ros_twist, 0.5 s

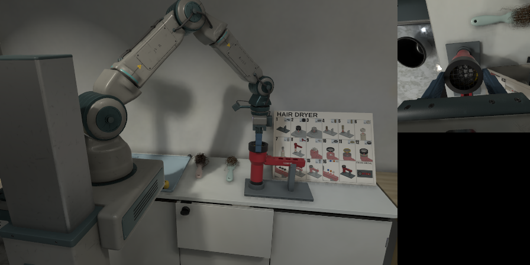R 443 -408 188, 1 0 -100, 100 2 1, 72. Base. Camera -568 -400 557, 93 20 -31, 21 -98 -2

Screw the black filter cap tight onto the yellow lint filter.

twist: {linear: {x: 0.000, y: 0.000, z: -0.009}, angular: {x: 0.00, y: 0.00, z: 0.00}}
gripper: {position: 0.066}
cmd_vel: {linear: {x: 0.000, y: 0.000}, angular: {z: 0.000}}
